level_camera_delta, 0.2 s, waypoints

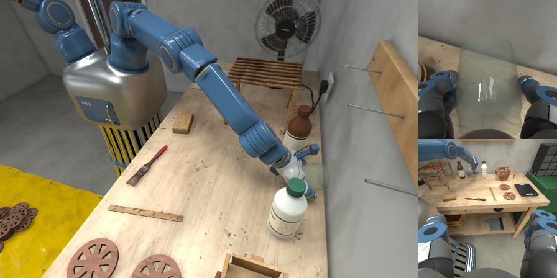R -688 227 556, 86 37 -34, -39 6 -92, 115, tips 0 -72 116, 15 70 117, -15 70 117. L 247 517 389, 67 74 3, 5 0 -100, 82, tips 0 55 116, 15 -50 117, -15 -50 117. Camera 559, -3 68 74, 100 4 0

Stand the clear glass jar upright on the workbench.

R500500500 L500500500500500500492t500502500i500512500m500512500
